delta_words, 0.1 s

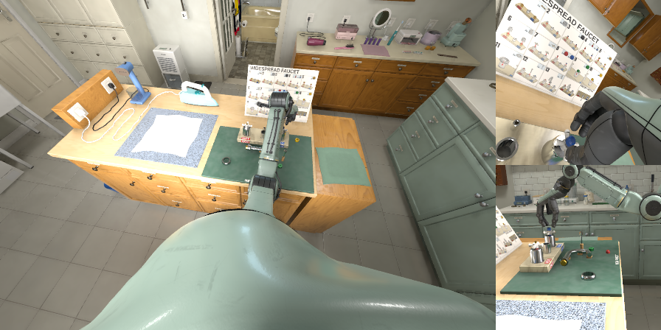R 188 614 672, 6 100 2, 55 -5 83, 26, tips 19 34 149, 31 78 150, 8 79 150, -13 51 73. Camera 762, 0 83 56, 100 0 0

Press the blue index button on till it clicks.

R left 2 near 15 tipaway 5 tipright 1 close 1t501501499i500500500m500499500r500498505
